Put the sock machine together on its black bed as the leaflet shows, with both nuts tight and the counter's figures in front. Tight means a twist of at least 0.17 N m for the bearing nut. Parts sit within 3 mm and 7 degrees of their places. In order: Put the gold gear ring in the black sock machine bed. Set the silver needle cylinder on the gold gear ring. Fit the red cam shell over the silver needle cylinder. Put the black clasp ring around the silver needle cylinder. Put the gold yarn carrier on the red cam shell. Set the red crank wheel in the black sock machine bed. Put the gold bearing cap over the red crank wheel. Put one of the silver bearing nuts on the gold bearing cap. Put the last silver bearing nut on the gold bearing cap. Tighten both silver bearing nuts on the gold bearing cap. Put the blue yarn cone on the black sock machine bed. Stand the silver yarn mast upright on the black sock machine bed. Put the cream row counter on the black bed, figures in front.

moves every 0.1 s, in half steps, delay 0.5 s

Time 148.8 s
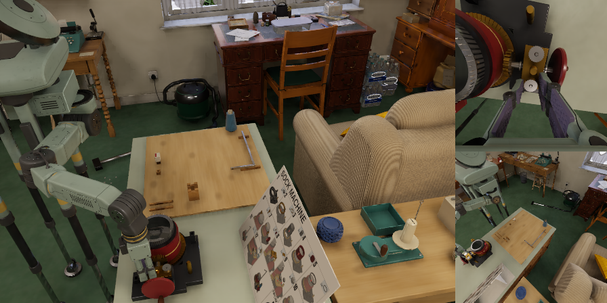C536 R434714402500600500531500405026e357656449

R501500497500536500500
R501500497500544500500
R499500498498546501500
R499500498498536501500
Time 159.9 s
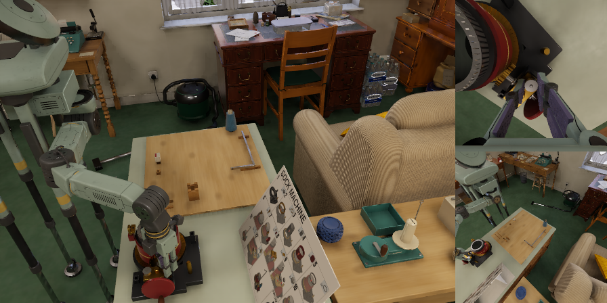C536 R448714404500600500576500435022e371658451

R500500500500496500500
hold
hold
hold
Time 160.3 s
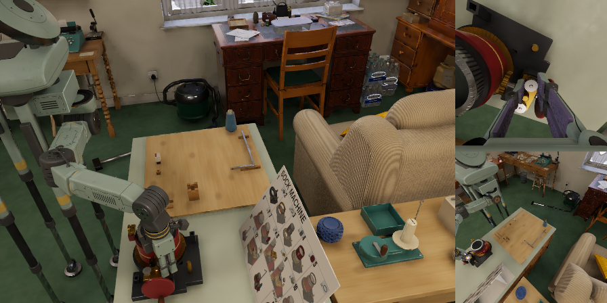C536 R448714404500600500547500412023e371657451

hold
R500500500500512500500
R500500500500522500500
R500500500500526500500
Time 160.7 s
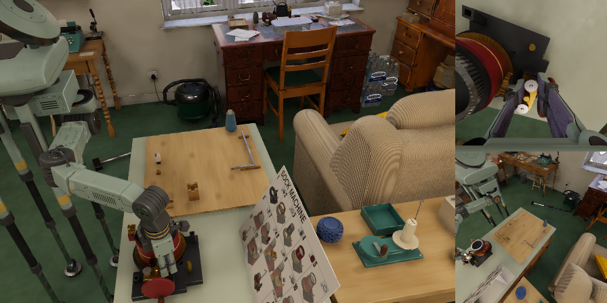C536 R448714404500600500547500412022e371657451

R500500500500522500500
R500500500500516500500
hold
hold
R500500500500502500515
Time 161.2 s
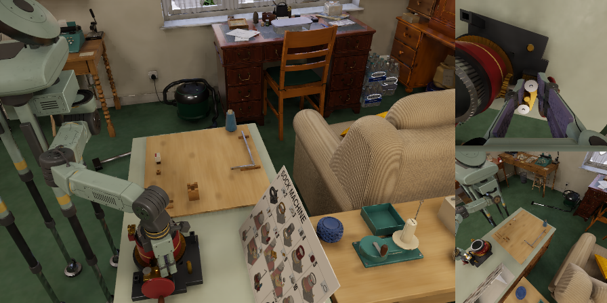C536 R448714404500600500539500408023e371657451

R500500500500502500508
hold
hold
R500498500
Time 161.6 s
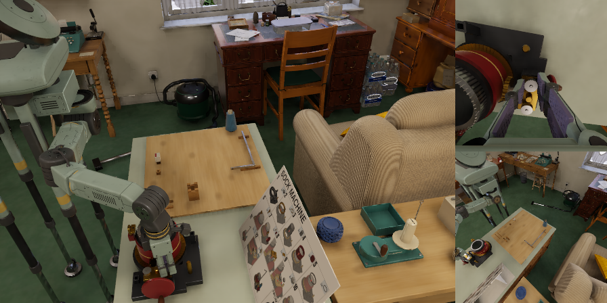C536 R448714404500600500531500405023e371657451

R500484500
R500470500
R500458500
R500458500
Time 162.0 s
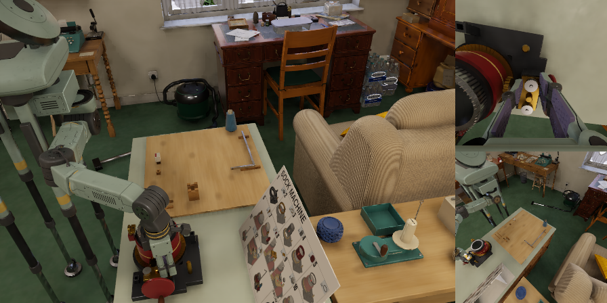C536 R448714404500600500530500405031e371657451

R500472500
hold
hold
hold
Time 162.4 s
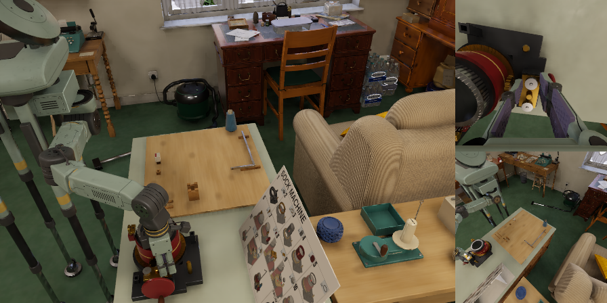C536 R448710404500600500530500405031e371654451

R503482516499498498528
R507464534499498494500
R512462563498498490500
R517474583498500486500
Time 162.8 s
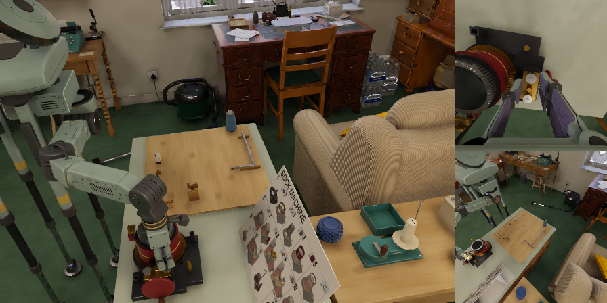C536 R448705404500600500530500405032e372653452

R522486598497500484500
R523492604497498484500
R524496611497498484500
R523496609499498483500
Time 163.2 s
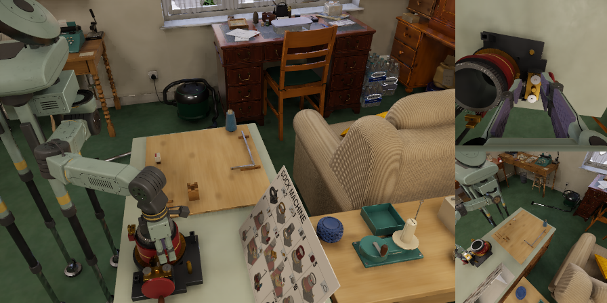C536 R450699411504600499531498405042e367649451

R523496609499498483500
R526496610499498483500
R524498606499498483500
R525498608499498483500
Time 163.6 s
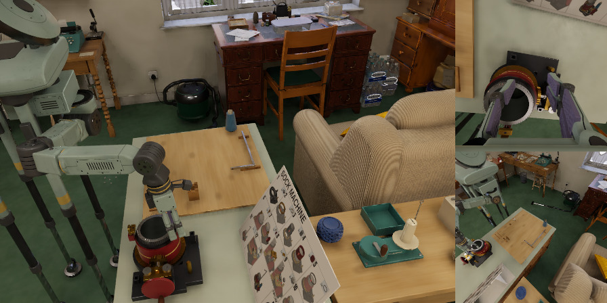C536 R454697432516599495532490406060e356647451

R523496609497498484500
R523496609497498484500
R525498608497498484500
R525498608497498484500
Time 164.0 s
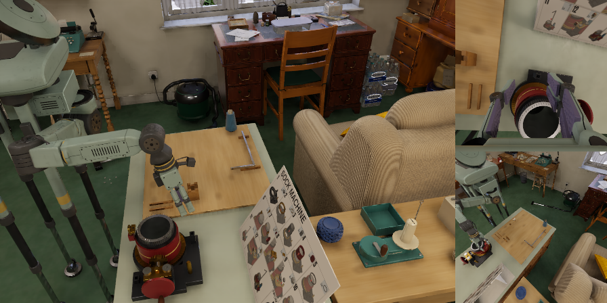C536 R459696455528596493531484406060e353646452

R524496606497498484500
R523496609499498483500
R522496607500496487500e562510504
R523496609502496490500e576528502
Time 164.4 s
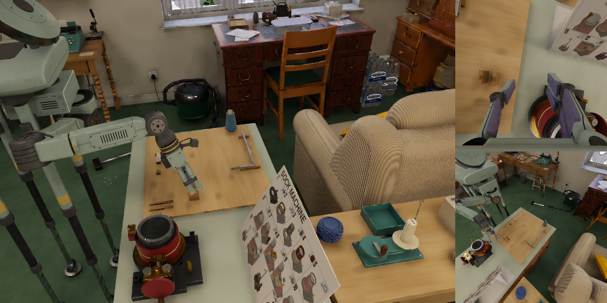C536 R464696478539592491530478407060e356643452

R524498606503496492500
R522498607503496492500
R522496611506496495500
R522498607510496498500
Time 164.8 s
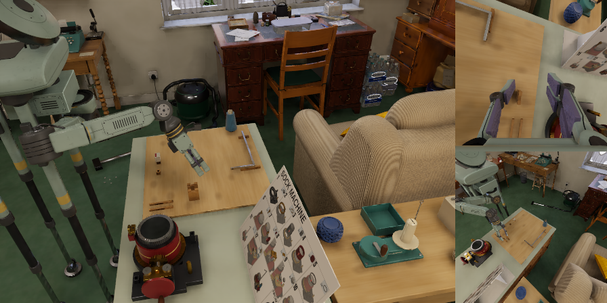C536 R469695498548587489528473408060e362639454

R523498609511494499500
R522496607511494499500
R523496609511496499500
R522498607511496499500
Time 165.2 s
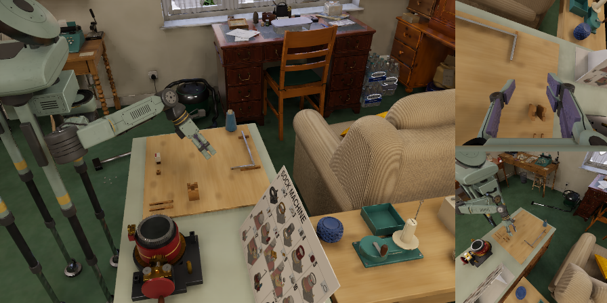C536 R473694520554584492529473408060e379641457

R523498609511494499500
R521496610513494498500
R520496608512494497500
R522496607510494498500
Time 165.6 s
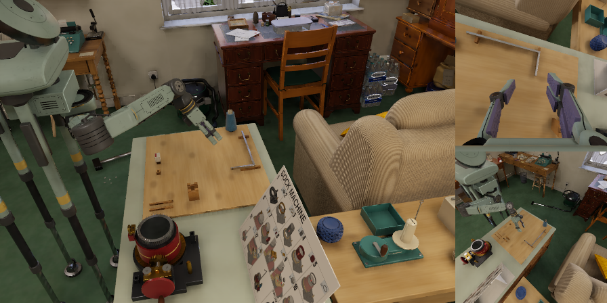C536 R479693546554584501532480407059e400639467

R522496607510496498500
R521496610511496499500
R523498609511494499500
R523500604512494497500
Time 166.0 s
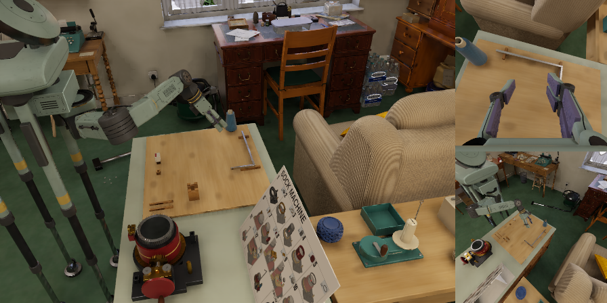C536 R484693569554583510536487407060e415640480

R521506601512496497500
R518514589510496498500
R513528565
R508538540504498498500
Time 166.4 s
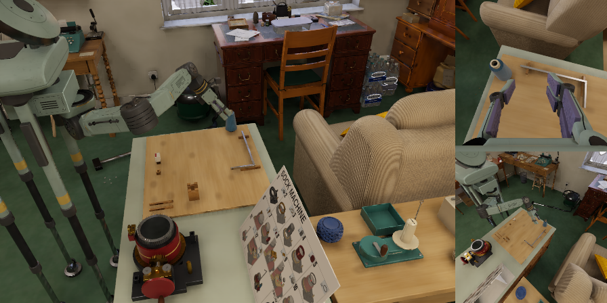C536 R488692592554582517539494408060e428641495

R504526518
R502510504
hold
hold
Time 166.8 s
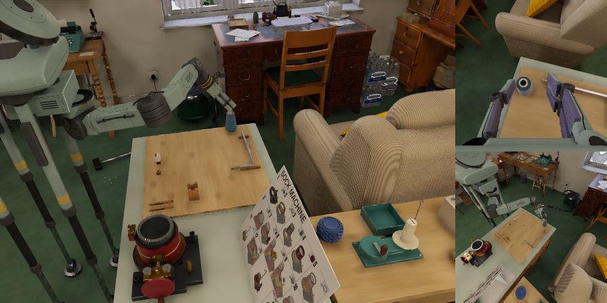C536 R492695611554581523541499409059e435645509

R500518500
R500536500
R500548500
R500548500
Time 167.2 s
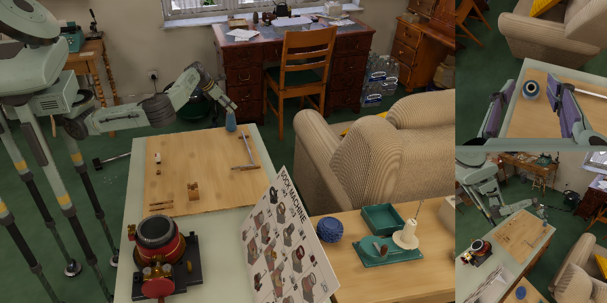C536 R492699613555580524542499409060e436647510

R498540501
R497532499
R500518500
hold
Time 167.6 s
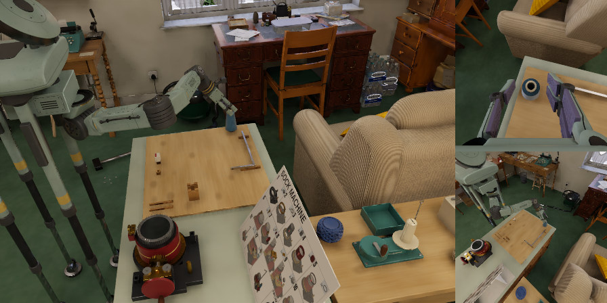C536 R493705613555580524541499409060e437650510

hold
hold
R499498498503500501460
R499500498503500501460
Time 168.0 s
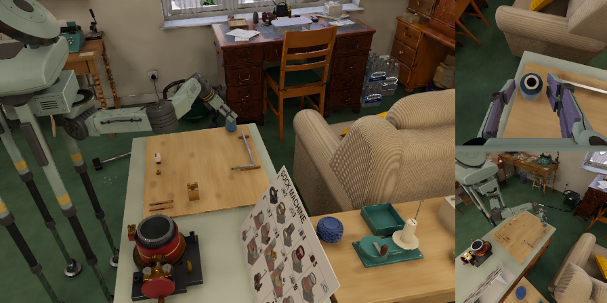C536 R492712613555580525542499409060e438653510

R500500500500500500460
hold
hold
hold
hold
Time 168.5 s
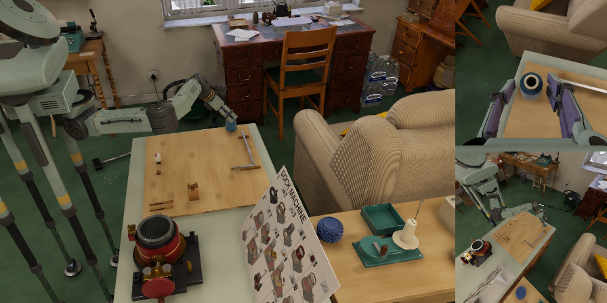C536 R492712613555580525542501409060e438654510

R500500500500500500460
R500500500500500500460
R500500500500500500490
R500500500500500500490
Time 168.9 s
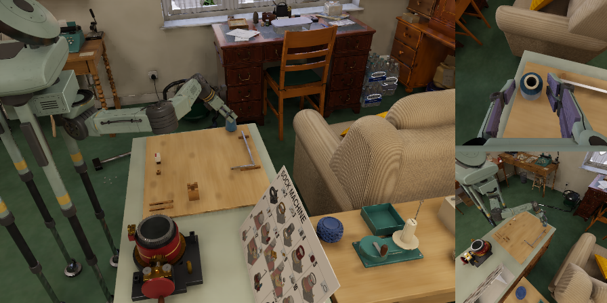C536 R492712613555580525542500409057e438654510

R500500500500500500490
hold
hold
hold
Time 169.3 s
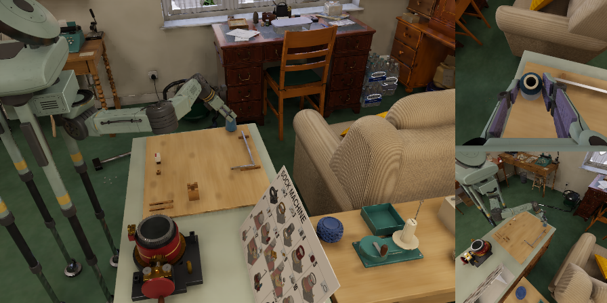C536 R492712613555580525542500409042e438654510

hold
R499476498
R501450497500504500500
R500426491500508500500
R498414486500512500500
R495402471500514500500
R494402459500516500500
R492408442500516500500e479476470
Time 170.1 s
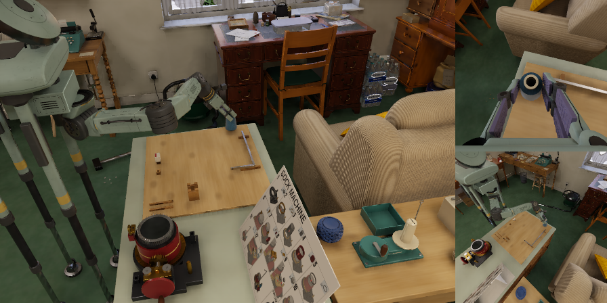C536 R492709613555580525541500409042e438653510

R492416431500516500500e478488459
R489426417500518500500e472488449
R488436408498518501500e474504446
R485450403498516501500e471508443
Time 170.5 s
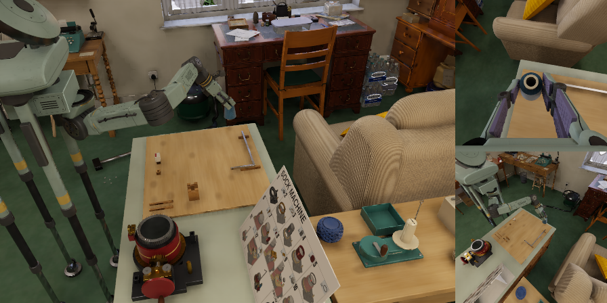C536 R492688607557580519532500405042e433641508

R486458396498516501500e461500437
R485466394500518500500e454496436
R485470394500518500500
R485476390498518501500
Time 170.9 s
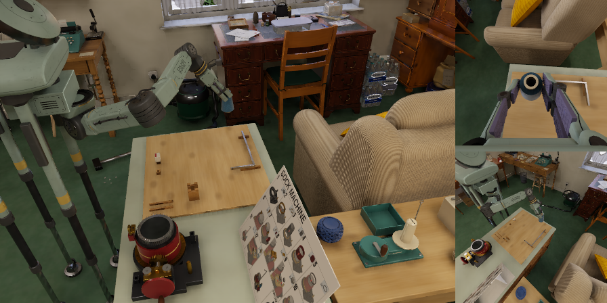C536 R489672591559580513520501402042e428640498

R486480391498516501500
R484480388498516501500
R484478392500516500500
R483478391500518500500
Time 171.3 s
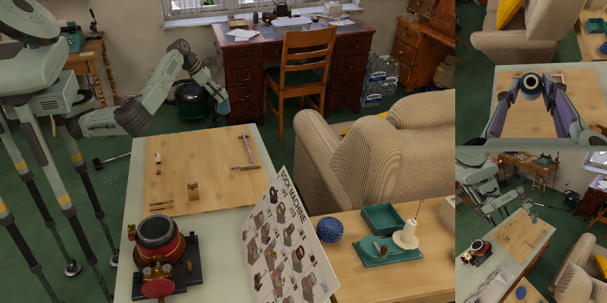C536 R486664572560580506510501400042e422640487

R483478391500518500500
R484478392498516501500e435498460
R484478388498518501500e428496461
R484478388500518500500
